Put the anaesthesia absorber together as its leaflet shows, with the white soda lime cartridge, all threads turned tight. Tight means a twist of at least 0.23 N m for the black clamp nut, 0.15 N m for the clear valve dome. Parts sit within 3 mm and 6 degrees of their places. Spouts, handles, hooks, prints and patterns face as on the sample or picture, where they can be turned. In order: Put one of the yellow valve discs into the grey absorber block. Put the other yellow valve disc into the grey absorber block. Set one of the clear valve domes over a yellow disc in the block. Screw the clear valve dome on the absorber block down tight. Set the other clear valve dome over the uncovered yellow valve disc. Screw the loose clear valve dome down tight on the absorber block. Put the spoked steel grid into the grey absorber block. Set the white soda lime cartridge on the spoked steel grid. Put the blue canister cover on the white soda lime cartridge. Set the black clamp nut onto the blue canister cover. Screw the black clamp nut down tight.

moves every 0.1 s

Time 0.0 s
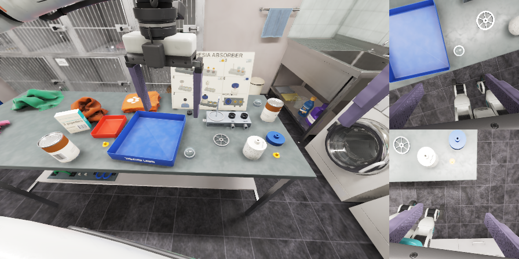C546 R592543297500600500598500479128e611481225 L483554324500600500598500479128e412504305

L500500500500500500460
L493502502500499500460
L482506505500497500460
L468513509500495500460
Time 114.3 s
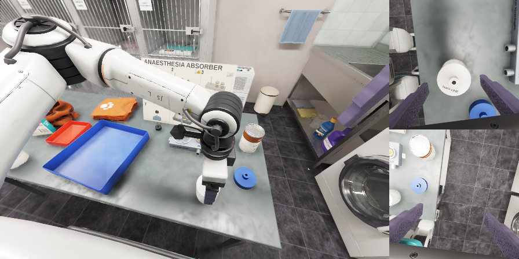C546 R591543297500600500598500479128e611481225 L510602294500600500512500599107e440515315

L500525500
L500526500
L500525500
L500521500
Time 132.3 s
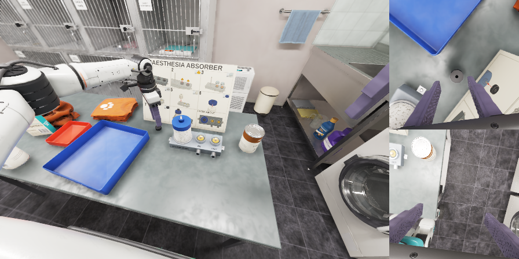C546 R591538298500600500598500479128e612482226 L451610376500600499446501584056e412533312

L498512502501491500500
L498506501500496500500
L500503501500499500500
hold
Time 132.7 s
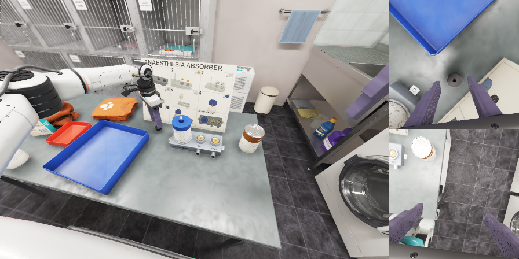C546 R591538298500600500598500479128e612482226 L450614376500600500439501579056e412534313

hold
L500499500
hold
hold
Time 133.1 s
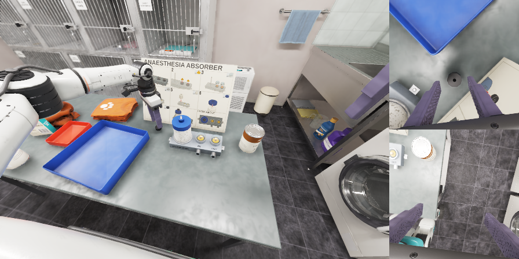C546 R591538298500600500598500479128e612482226 L450614376500600500439500579056e412534313

L500501500500507500500
L500501500500515500500
L500502500500524500500
L500504500500528500500
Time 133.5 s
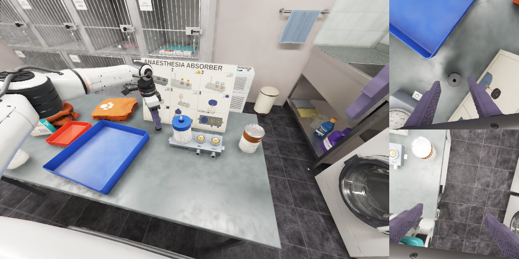C546 R591538298500600500598500479128e612482226 L450614376500600500458500591056e412535313

L500511500500522500500
L500518500500513500500
L499519500500506501500
L499514500500501500466
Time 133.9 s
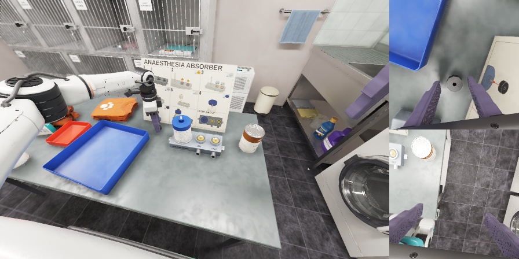C546 R591538298500600500598500479128e612482226 L450621376500600500480500598056e413538313

L500507500500500500500
L500502500
hold
hold
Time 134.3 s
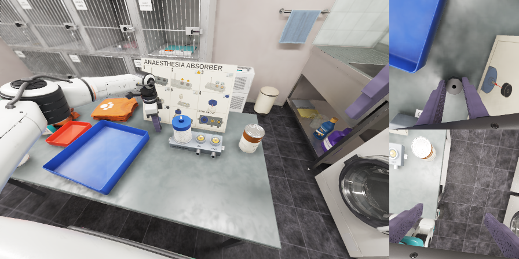C546 R591538298500600500598500479128e612482226 L450623376500600500480500598033e414539313

hold
hold
hold
L500488500
L501476500500496500500
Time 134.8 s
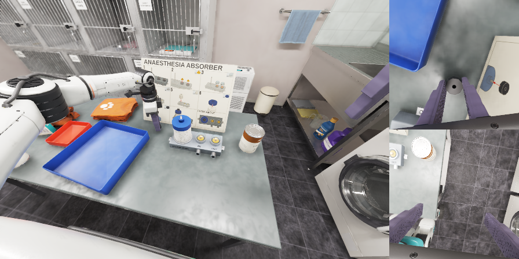C546 R591538298500600500598500479128e612482226 L450621376500600500480500598033e413538313

L505468497500481500500e497481498
L510465494500467500500e497479498
L513467492500460500500e499482499
L514473491500457500500e501483499
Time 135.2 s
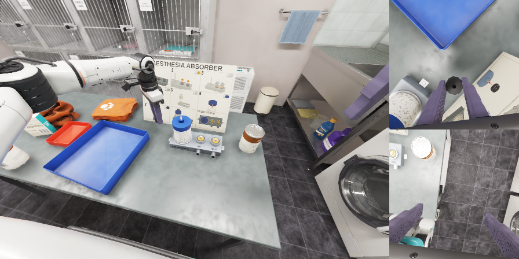C546 R592539298500600500598500479128e612482226 L455605374500600500434500575033e412530312

L515476491500456500500e502485499
L515478491500457500500
L515479491500457499500
L515480491499456499500
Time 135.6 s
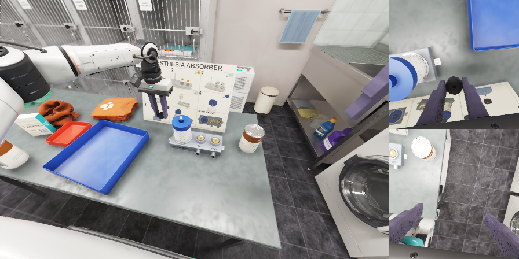C546 R591538298500600500598500479128e612482226 L461595370500600501402500518033e413524312

L515481491499456500500
L515482491500457500500
L515482490500457500500
L515482490500457500500
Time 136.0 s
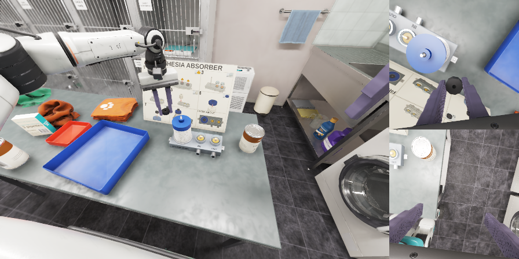C546 R591538298500600500598500479128e612482226 L468587365500600500412500453033e415519312

L516482490500457500500e508485499
L518482490500457499500e508484498
L519482489499457499500
L520483487499457500500
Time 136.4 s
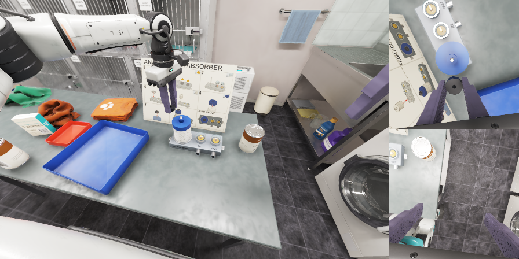C546 R591538298500600500598500479128e612482226 L476579361500600500459500409033e418513311

L524484486500457500500
L525488485500460500500
L517500489499472500500
L508510495499484499500
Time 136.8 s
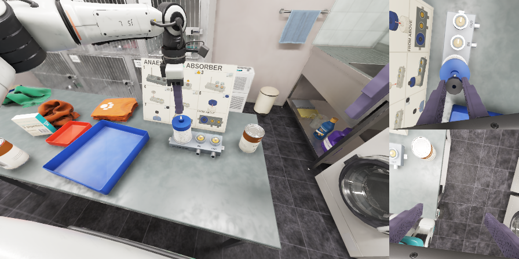C546 R591538298500600500598500479128e611482226 L485576355500600500508500400033e424508311

L503511499500492499500
L501506500500496500500
hold
hold
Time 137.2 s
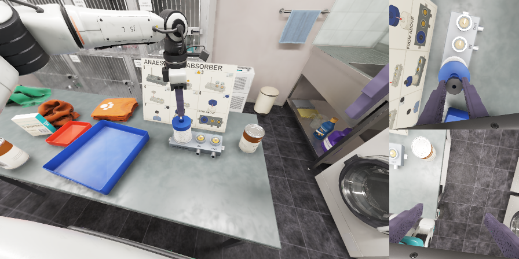C546 R591538298500600500598500479128e612482226 L485578355500600500514500401033e424509311

hold
L500506500
L500511499
L499511500
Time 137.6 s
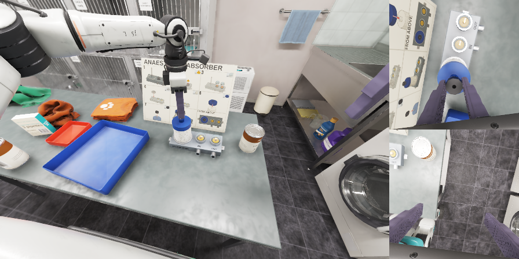C546 R591538298500600500598500479128e612482226 L485582355500600500514500401033e424510312

L499507500
L500504500
hold
hold
hold
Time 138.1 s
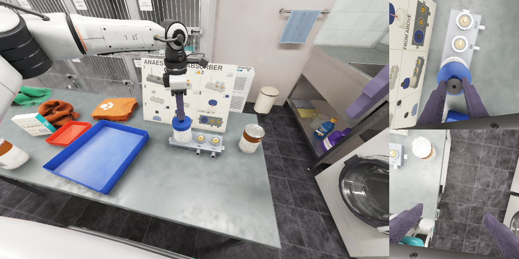C546 R591538298500600500598500479128e612482226 L485583355500600500514500401033e424511312

L500503500
L500506500501504500500
L500505500501522500500
L500502500500542500500
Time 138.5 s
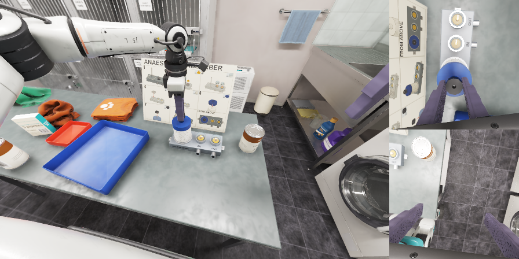C546 R591538298500600500598500479128e612482226 L485584355500600500490500400033e423512312

L500502500500551500500
L500502500500553500500e499504501
L500502500500553500500
L500502500500553500500
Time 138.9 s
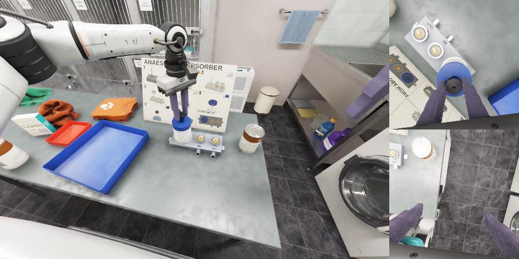C546 R591538298500600500598500479128e612482226 L485584355500600500428500430033e423514313

L500502500500553500500
R500500500 L500502500501553500500
L500502501501553500500
L500502501500553500500
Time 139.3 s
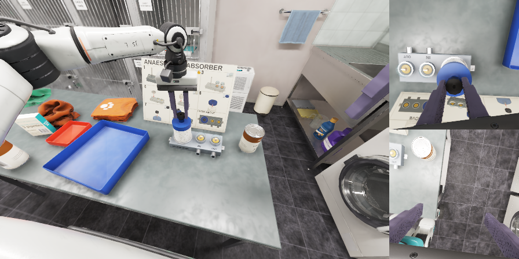C546 R591538297500600500598500479128e612482226 L485584355500600500401500513033e422517313

L501502501500553500500
L501502500500553501500e502502501
L501502500500553500500
L501502500500553500500
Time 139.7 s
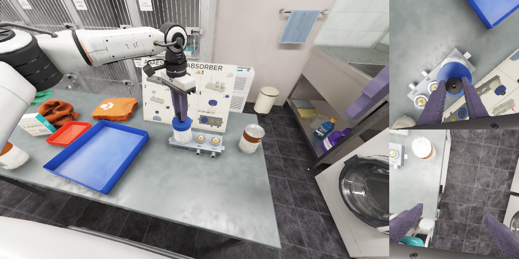C546 R591538297500600500598500479128e612482226 L485585355500600500433500574033e422519314

L501501500501553500500
L501501500501553500500
L501501500500553500500
L501501500500553500500
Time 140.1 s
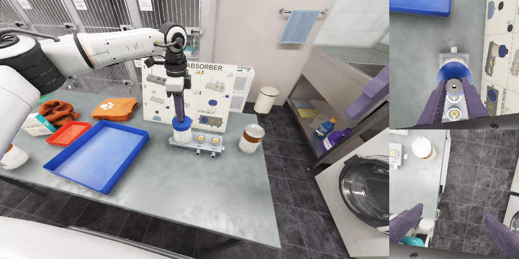C546 R591538297500600500598500479128e612482226 L485585355500600500517500599033e422521314

L501501500501553500500e501501501
L501501500500553500500
L501501500500553500500
L501501500500553500500
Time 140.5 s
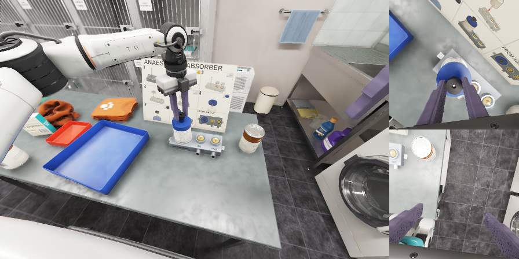C546 R591538297500600500598500479128e612482226 L485585355500600500583500555033e422522314

L501501499500553500500
L501501499501552500500
L501501499501552500500
L501501499500553500500e500500500
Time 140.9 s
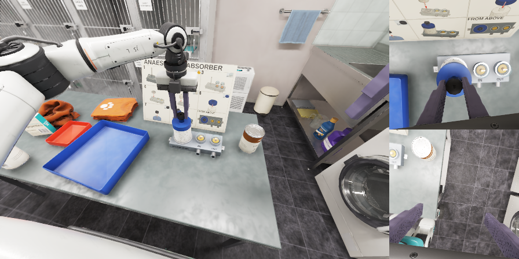C546 R591538297500600500598500479128e612482226 L485585355501600501598500478032e422524314

L501501499500553501500
L500501499500549501500
L500501499500530501500
hold
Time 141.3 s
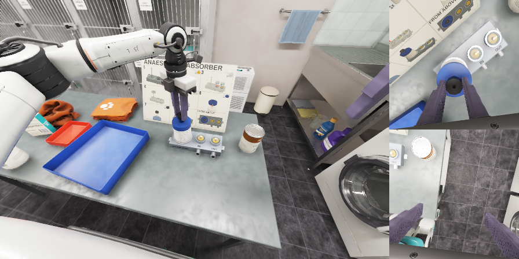C546 R591538297500600500598500479128e612482226 L485585355501600501571500430032e422524314

hold
L500501500500500500500
hold
hold
L500501499500500500510
L500501499500500500509
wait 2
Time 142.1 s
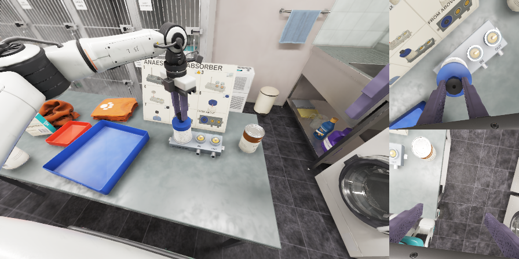C546 R591538297500600500598500479128e612482226 L485585355501600501570500428032e422524314

hold
hold
L500500501500496500500
L500499501500477500500
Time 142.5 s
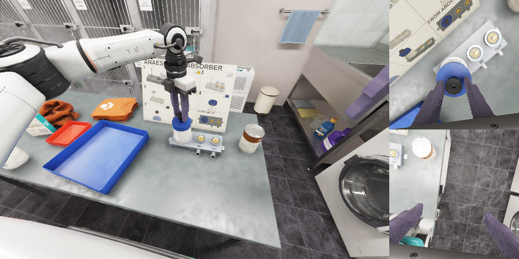C546 R591538297500600500598500479128e612482226 L485585355500600500572500430041e422524314

L500500500500457500500
L500500500500449500500
L500500500500448500500
L500500500500448500500e500495499
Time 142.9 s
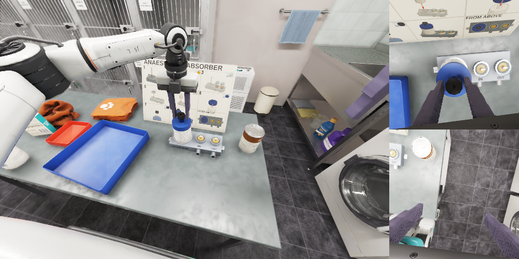C546 R591538297500600500598500479128e612482226 L485585355500600501600500495041e422524314

L500500500500448499500
L500499500500447499500
L500500500499447500500
L500500500500448500500
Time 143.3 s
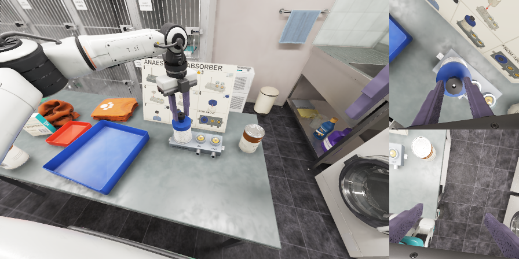C546 R591538297500600500598500479128e612482226 L485585355500600500573500569041e422522314

L500500500500448500500
L500500500500447499500e500494499
L500500500500447499500
L500500500500448500500
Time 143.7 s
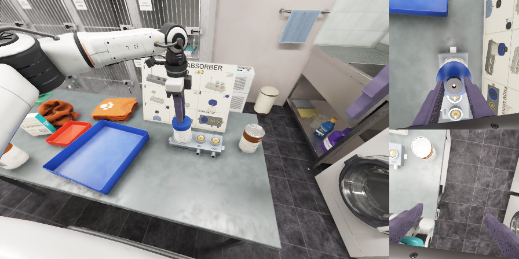C546 R591538297500600500598500479128e612482226 L485585355500600500500500600041e422520314

L500500500500448500500
L500500500500448500500
L500500500500447499500
L500500500500447499500
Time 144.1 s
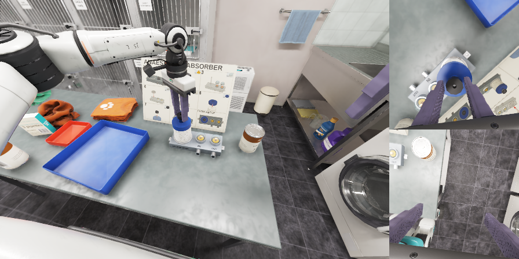C546 R591538297500600500598500479128e612482226 L485585355500600500428500569041e422519314

L500500500500448500500e501494499
L500500500500448500500
L500500500500448500500
L500500500500447500500
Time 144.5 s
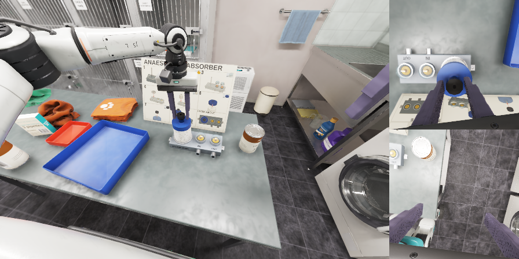C546 R591538297500600500598500479128e612482226 L485585355500600500400500496041e422517313

L500499500500447500500
L500500500500448500500e501493498
L500500500500448500500
L501500500500448499500
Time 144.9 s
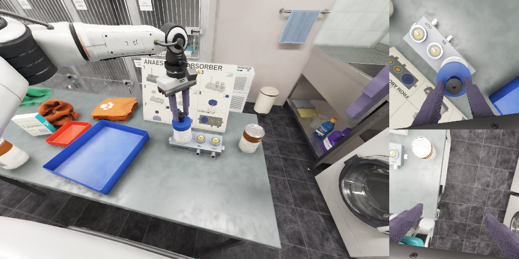C546 R591538297500600500598500479128e612482226 L485585355500600501434500425041e423514313

L500500500500448499500
L499500500499447500500
L500500500499451500500
L501500500500470500500
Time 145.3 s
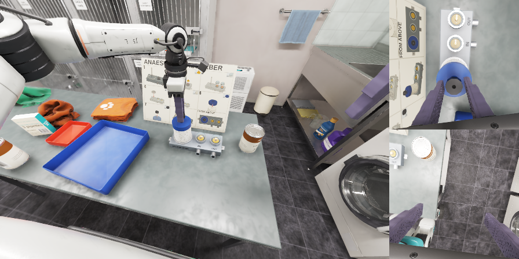C546 R591538297500600500598500479128e612482226 L485585355500600500506500400041e423513312

hold
L500500500500499500500
L500500500500500500481
hold
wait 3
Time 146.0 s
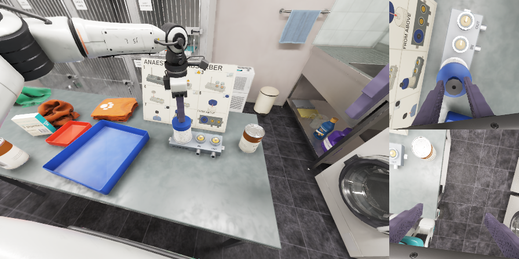C546 R591538297500600500598500479128e612482226 L485585355500600500515500401041e423512312

hold
hold
hold
L499500500500504500500
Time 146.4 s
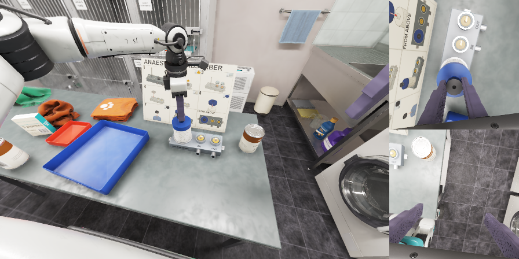C546 R591538297500600500598500479128e612482226 L485585355500600500515500401031e423512312

L499500500500523500500e500499500
L499500500500542500500
L500500500500551500500
L500500500500553500500
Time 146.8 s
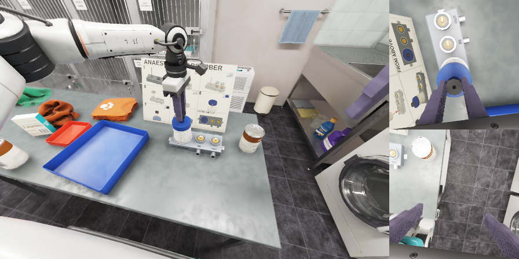C546 R591538297500600500598500479128e612482226 L485585355500600500462500408031e423513312

L500500500500553500500
L500500501501553500500
L500500501501553500500
L500500501501552500500
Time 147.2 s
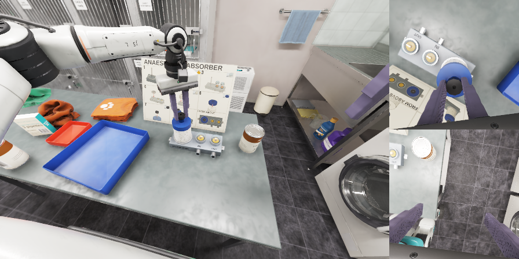C546 R591538297500600500598500479128e612482226 L485585355500600500410500455031e422516313

L500500501501553500500
L500500501501553500500e501501501
L501500501501553500500
L501500501501553500500
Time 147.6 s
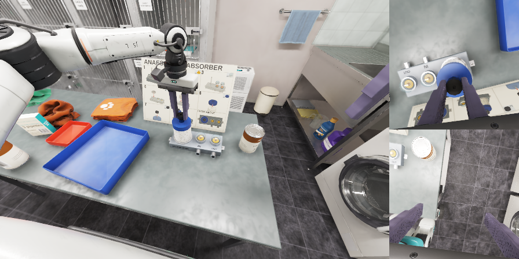C546 R591538297500600500598500479128e612482226 L485585355500600500410500544031e422518314

L501500501501553500500
L501500501501553500500
L501500501501553500500
L502500501501553500500
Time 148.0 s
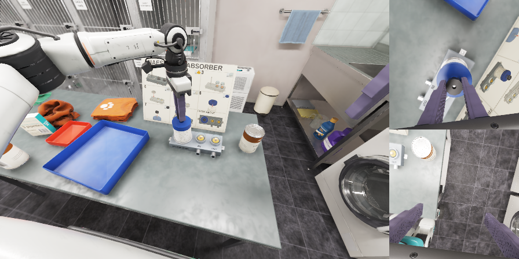C546 R591538297500600500598500479128e612482226 L485585355500600499470501595031e422520314

L502499500501553500500
L502499500501553499500
L502499500501553499500e499500500
L502499500501553499500
